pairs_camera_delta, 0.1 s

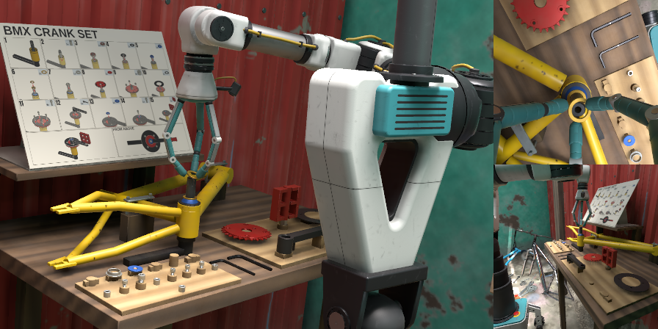R -111 13 1524, -8 98 19, -14 18 -97, 23, tips 0 -16 199, 17 10 200, -15 9 199. Base. Camera 531, 11 -97 -22

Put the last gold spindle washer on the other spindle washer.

position x=-3 y=+1 z=+1 rotation rx=-2.8 ry=+0.6 rz=-4.3 grip=-2 thumb thumb_x=+0 thumb_y=+1 thumb_z=+0 index index_x=-1 index_y=+0 index_z=+0 middle middle_x=+1 middle_y=+0 middle_z=+0
